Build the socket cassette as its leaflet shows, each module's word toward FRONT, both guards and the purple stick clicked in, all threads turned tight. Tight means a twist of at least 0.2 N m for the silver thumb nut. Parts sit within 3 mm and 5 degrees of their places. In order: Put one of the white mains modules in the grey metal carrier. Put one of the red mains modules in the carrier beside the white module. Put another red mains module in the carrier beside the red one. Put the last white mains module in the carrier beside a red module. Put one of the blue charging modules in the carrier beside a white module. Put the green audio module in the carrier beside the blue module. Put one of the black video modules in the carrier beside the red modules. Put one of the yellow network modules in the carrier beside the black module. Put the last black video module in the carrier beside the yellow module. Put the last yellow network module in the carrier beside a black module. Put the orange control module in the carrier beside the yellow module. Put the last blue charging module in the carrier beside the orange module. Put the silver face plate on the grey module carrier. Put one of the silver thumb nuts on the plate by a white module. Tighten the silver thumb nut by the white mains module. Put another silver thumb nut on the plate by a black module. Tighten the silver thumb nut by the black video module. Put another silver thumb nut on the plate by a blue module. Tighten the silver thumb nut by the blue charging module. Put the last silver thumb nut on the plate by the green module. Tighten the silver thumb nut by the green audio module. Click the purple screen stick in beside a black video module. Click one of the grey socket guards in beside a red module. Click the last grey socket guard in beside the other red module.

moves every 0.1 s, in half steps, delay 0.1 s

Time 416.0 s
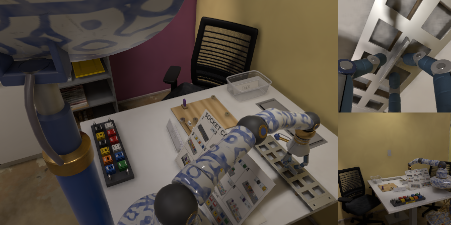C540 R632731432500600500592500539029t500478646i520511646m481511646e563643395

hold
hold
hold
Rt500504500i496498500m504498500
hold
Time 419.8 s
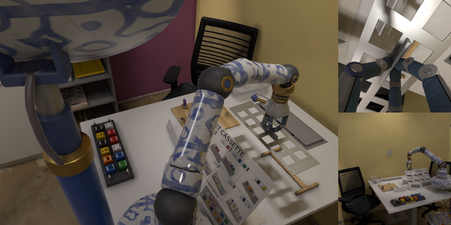C540 R596677437501600500592499539000t500489646i505504646m495504645e527595393

R431430509
R427440510
R421448510
R416460513
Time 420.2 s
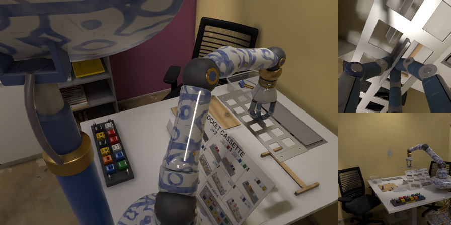C540 R581663439501600500592499539000t500489646i505504646m495504645e515587388

R410472515
R406484514
R404492512500500502500
R402496514
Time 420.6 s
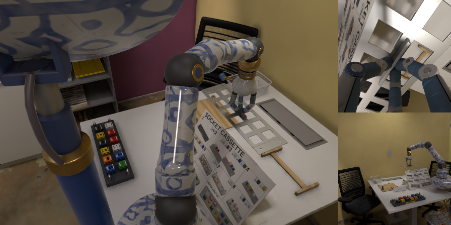C540 R562658442501600500592499539000t500489646i505504646m495504645e505581382

R400498514
R400498514
R400498514
R402498516e463494484
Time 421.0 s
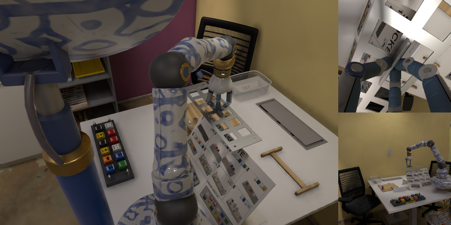C540 R540658445501600500592499539000t500489646i505504646m495504645e497578376

R400498516e463496486
R400500514
R402504512
R404510514
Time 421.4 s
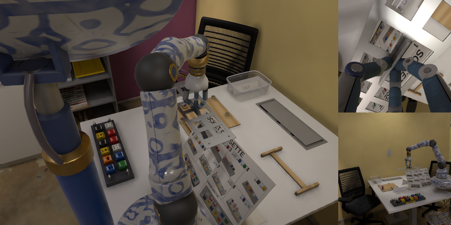C540 R519659448501600500592499539000t500489646i505504646m495504645e490577373

R406518514
R408526513
R410532511
R410540513
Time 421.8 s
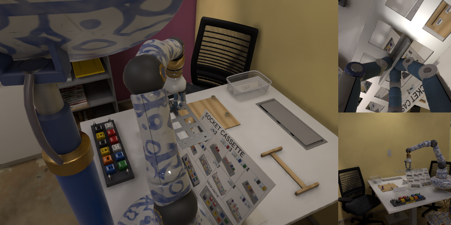C540 R499663451501600500592499539000t500489646i505504646m495504645e483579374

R412546513
R414548513
R416548511
R414548511502500502500e454530515
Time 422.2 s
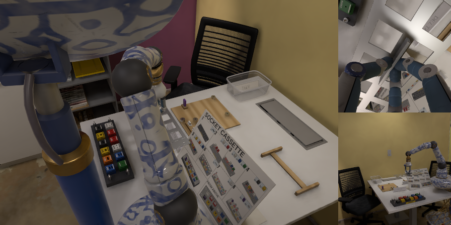C540 R480674454501600499592499539000t500489646i505504646m495504645e475584378

R414548511
R414548511
R416548513
R414550513
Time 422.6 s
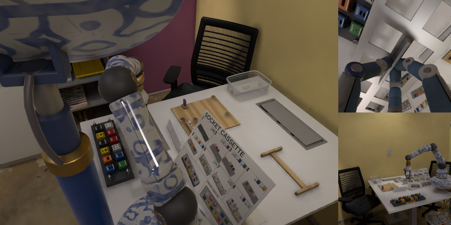C540 R462685456501600499592500539000t500489646i505504646m495504645e465592382

R414550511
R414550511
R416548511
R418548514
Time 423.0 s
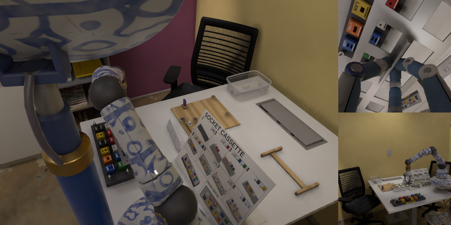C540 R444696459501600499592500539000t500489646i505504646m495504645e456602386

R422548512
R431546509
R445542508
R459536506
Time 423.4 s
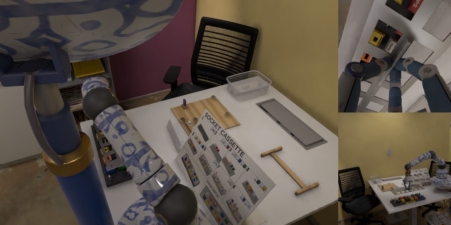C540 R428707461501600499592500539000t500489646i505504646m495504645e450614390

R471530505
R482522502
R494514501
R498506502
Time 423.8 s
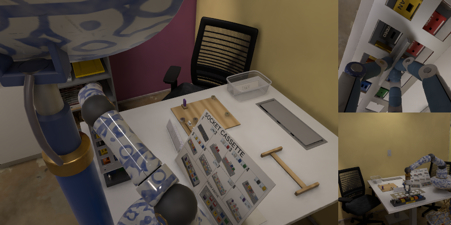C540 R422713462501600500592500539000t500489646i505504646m495504645e448619392

hold
hold
hold
hold
R504500498
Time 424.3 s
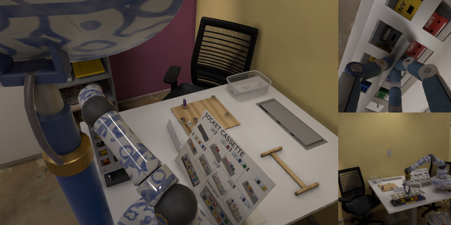C540 R422714462500600500592500539000t500489646i505504646m495504645e448619392

R506504499500500502500
R508510501498502504500
R512516501
R514520501496500504500
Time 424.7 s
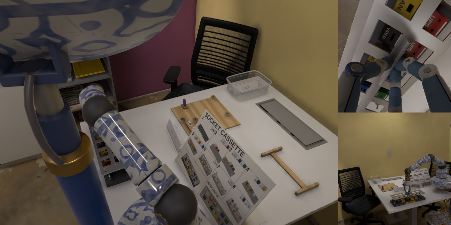C540 R423716463499600499592502538000t500489646i505504646m495504645e449620393

R514518499
R510512501498500502500
R506508501
hold
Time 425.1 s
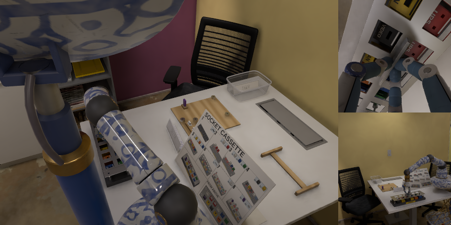C540 R426719463497600497592504538000t500489646i505504646m495504645e450621395

hold
hold
hold
hold
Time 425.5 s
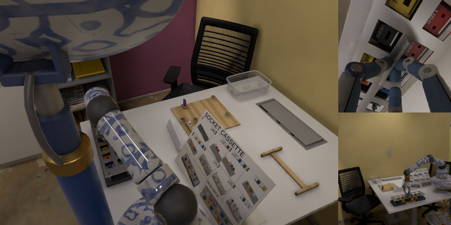C540 R426720463497600497592504538000t500489646i505504646m495504645e450621395

R500498500500502502500
R500500498
R500504498
R500506500
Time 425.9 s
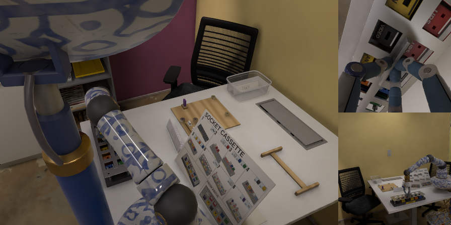C540 R426720463496600497593505537000t500489646i505504646m495504645e450621395

R500508500
R500508500
R500508500
R502508500
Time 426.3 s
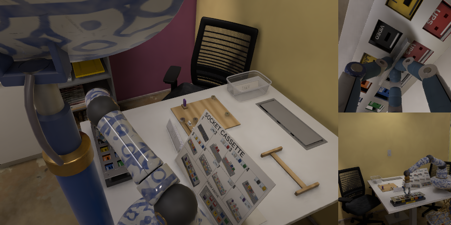C540 R426722463496600497593505537000t500489646i505504646m495504645e450622395

hold
hold
hold
R500498500
R498498500500500498500
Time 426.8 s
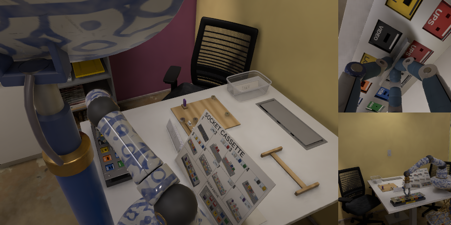C540 R426723463496600497593505537000t500489646i505504646m495504645e450623396

R498500500
R500502500
R502504500
R500504498
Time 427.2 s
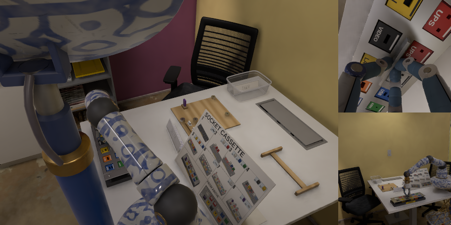C540 R426724463497600497593504537000t500489646i505504646m495504645e450624396

R500504498
R500506500
R500506500
hold
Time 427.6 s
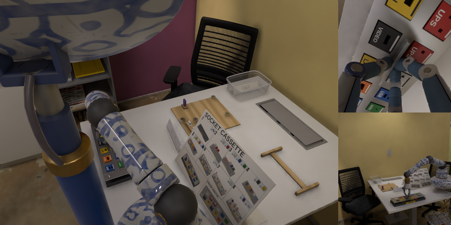C540 R426725463497600497593504537000t500489646i505504646m495504645e449624396

R500498500
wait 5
R500502500t500519489i479487483m520487484
Rt500509496i490494494m510494494
R502500500t500499500i500500501m500500501
Rt500499500i501500500m499500500
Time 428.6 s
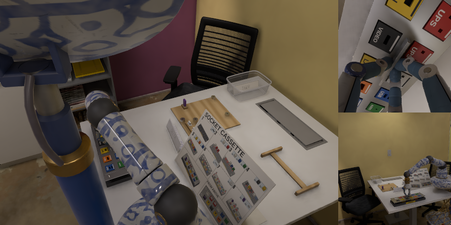C540 R426725463497600497593504537001t500489646i506505646m494505645e450624396

Rt500499499i501501499m499501499
R500502500t500499499i501501499m498501499
Rt500497499i503501499m497502499
Rt500490500i510505500m490505501
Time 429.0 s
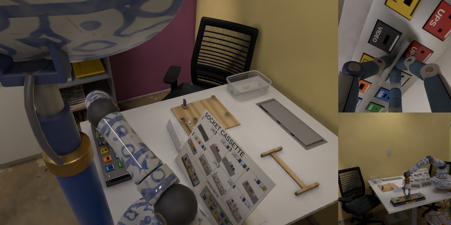C540 R426725463497600497593504537006t500486646i508506646m492506645e450624396

Rt500485500i515508500m485507501
Rt500489501i514507501
Rm491504501
hold
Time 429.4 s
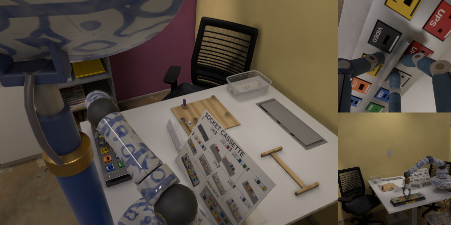C540 R426725463497600497593504537035t500472647i521513646m479512646e450624396

hold
R500494500i502501500
R500486500
R508474497500498500500
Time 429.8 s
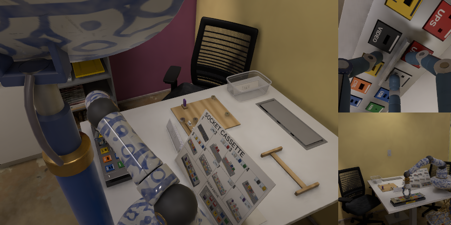C540 R426724463497600497593504537039t500472647i524514646m477513646e450623396

R519464492500492500500
R540460484500484500500
R563464474500476498500
R586474463500466498500
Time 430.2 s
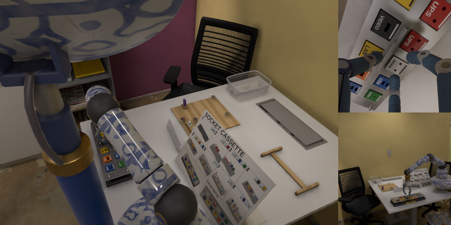C540 R432717460497600497589504545040t500472647i525514646m477513646e453613392

R605484453502458498500
R618490448502456498500
R622492448500454498500
R622494448500454498500
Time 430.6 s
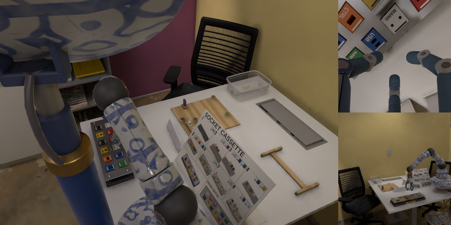C540 R454714450498600499572502569040t500472647i525514646m476513646e465597388

R624496446500454498500
R614496449500456498500
R597496458500462496500
R574496469498472496500
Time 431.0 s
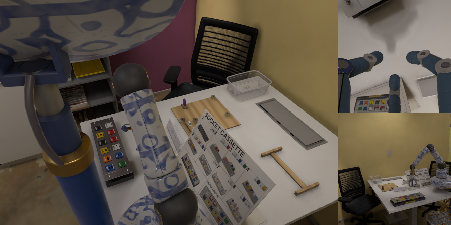C540 R479713439499600500546501589040t500472647i525514646m476513646e480588386

R552498479498480498500
R527500489
hold
R502498500
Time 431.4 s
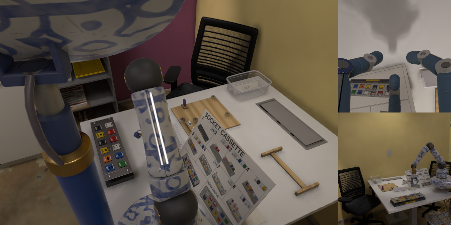C540 R488713435500600500534500594040t500472647i525514646m476513646e484586385

hold
hold
hold
hold
B497503496
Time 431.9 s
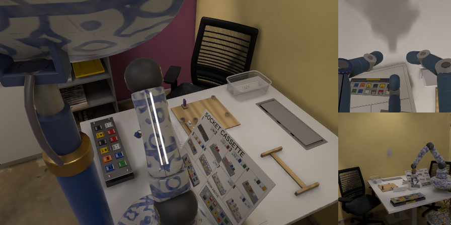C540 R488712435500600499535501594040t500472647i525514646m476513646e484586385

B493509489
B488514481
B485519475
B481523470
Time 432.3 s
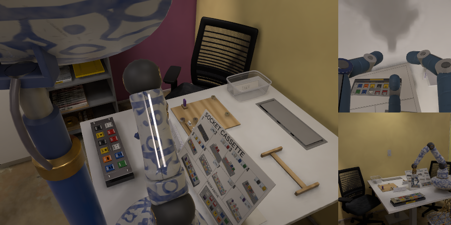C540 R489712432500600499538501592040t500472647i525514646m476513646e482586381

R498500500 B478528464
B475531460
B473533457
R500500500500498500500 B472535454
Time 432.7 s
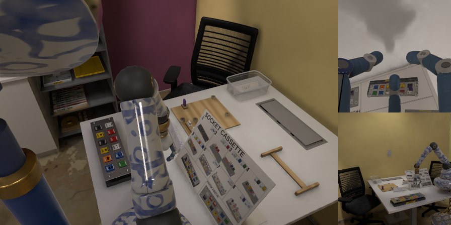C540 R490713422500600499548501588040t500472647i525514646m476513646e477586372

B472536453
B471536454
B472535454
B473533457
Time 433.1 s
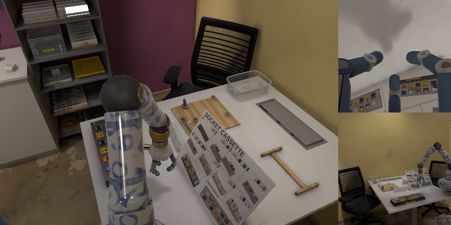C540 R490713410500600499559501581040t500472647i525514646m476513646e471586361

B475531460
B478527464
B481524469
B484519475
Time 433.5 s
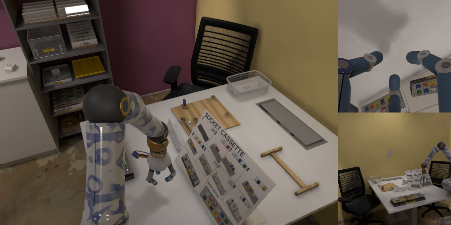C540 R489713399500600499568501573040t500472647i525514646m476513646e464586354

B489514482
B493509489
hold
B500502498
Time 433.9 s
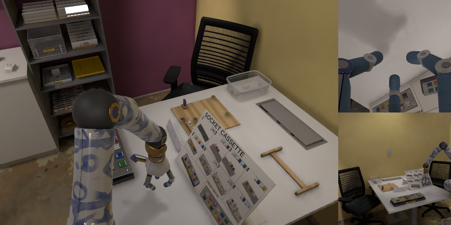C540 R487713395500600499571501570040t500472647i525514646m476513646e462586352

B502505498
B503509496
B503513494
B504517492
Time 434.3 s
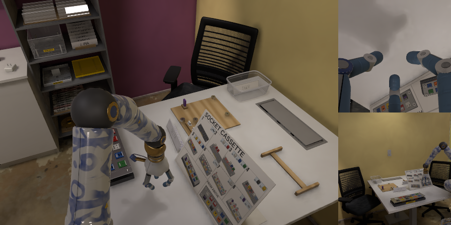C540 R486713397500600499572501569040t500472647i525514646m476513646e459586354

B506520491
B507524489
B508528487
B508531485
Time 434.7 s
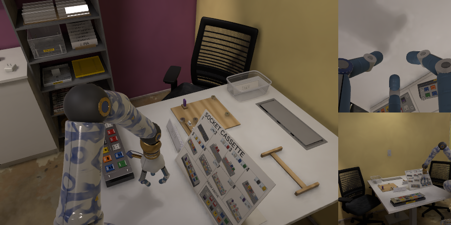C540 R482713401500600499574501567040t500472647i525514646m476513646e453586360

B509534484
B510538482
B512541480
B513544479
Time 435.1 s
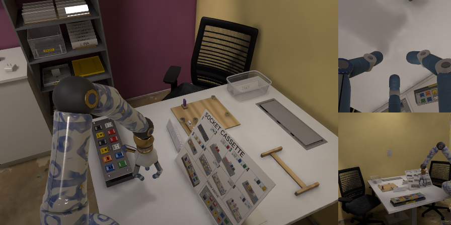C540 R474713408500600499577501563040t500472647i525514646m476513646e443586369

B513547478
B513549477
B515552476
B516555475
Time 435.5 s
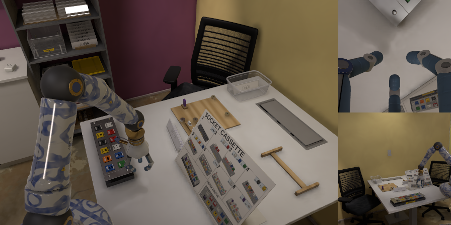C540 R465712419500600500582501558040t500472647i525514646m476513646e431586382

B516557473
B516559472
B517561471
B518563470
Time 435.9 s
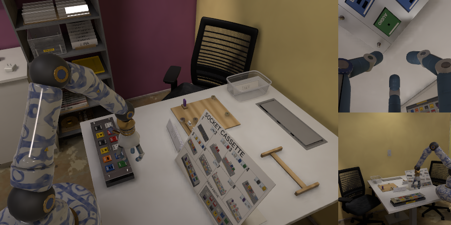C540 R455712432500600500586501551040t500472647i525514646m476513646e418586398

B519565470
B519565470
B519566469
B520567468
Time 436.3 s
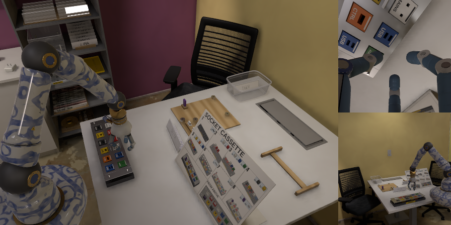C540 R445713449500600500590501543040t500472647i525514646m476513646e405586418

B520568467
B520569467
B520569467
B520569468
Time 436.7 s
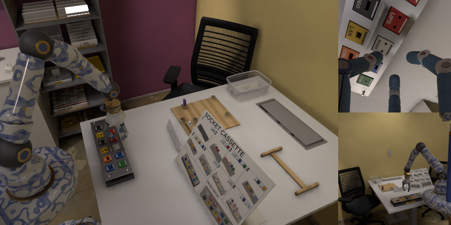C540 R436712466500600500594501534040t500472647i525514646m476513646e394586440

B520569468
B520569468
B520569467
B519568468
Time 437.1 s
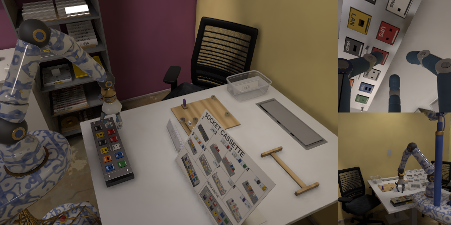C540 R429712485499600500597501525040t500472647i525514646m476513646e384586463

B519567468
B519564470
B519563470
B518561471
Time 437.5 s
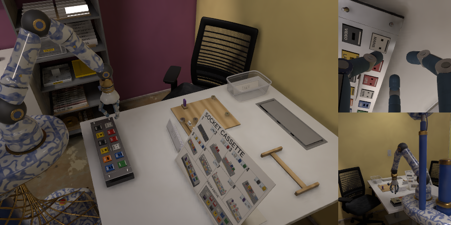C540 R424713504499600500599501516040t500472647i525514646m476513646e377586486

B517561471
B516559472
R500500500 B516556474
B516554475
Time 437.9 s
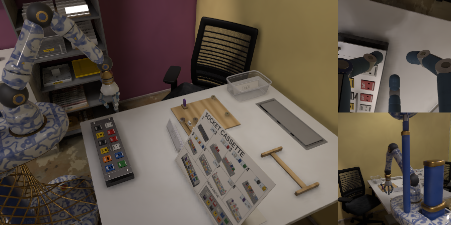C540 R421713521499600500600501508040t500472647i525514646m476513646e373586507

B514550476
B513548477
B513546479
B512544480
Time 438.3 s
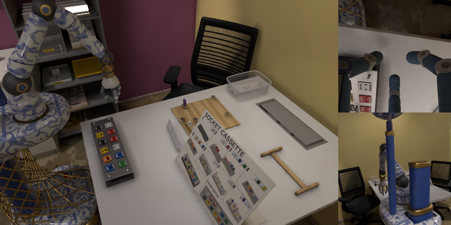C540 R419712535499600500600501501040t500472647i525514646m476513646e371586524

B511541481
B510536483
B509533484
B508530486
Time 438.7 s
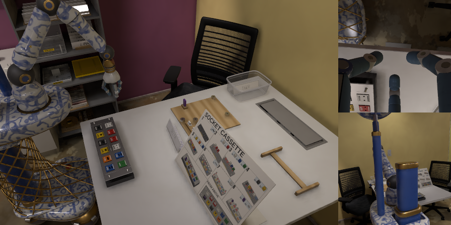C540 R419713547499600500600501495040t500472647i525514646m476513646e370586538

B507528487
B506523489
B506520491
B505515493
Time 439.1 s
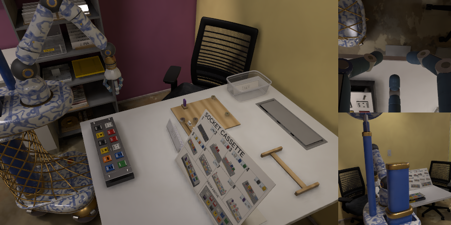C540 R419713555499600500600501491040t500472647i525514646m476513646e369586547

B503512494
B502508496
B501504498
B502502499
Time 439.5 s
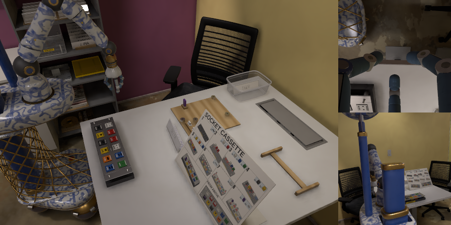C540 R419712558499600500599501490040t500472647i525514646m476513646e369586550

B504503497
B509507493
B515510490
B521513487
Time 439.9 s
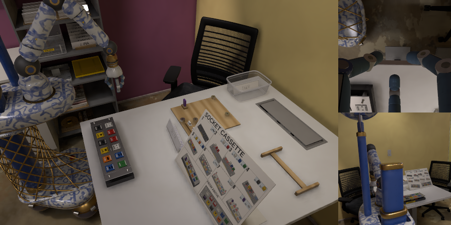C540 R421712559499600500599501488040t500472647i525514646m476513646e372586552

B525517483
B529520480
B533522478
B537524475
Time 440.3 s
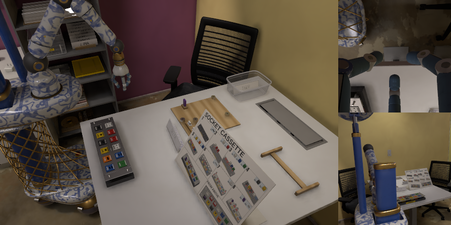C540 R432712564500600500599500483040t500472647i525514646m476513646e383586561

B540526473
B543528472
B545530470
B547531469
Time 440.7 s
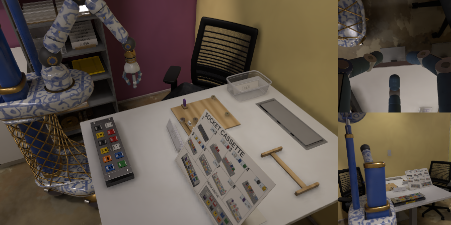C540 R448712571499600500597501475040t500472647i525514646m476513646e400586572

B547531469
B547530469
B547530469
B546530469
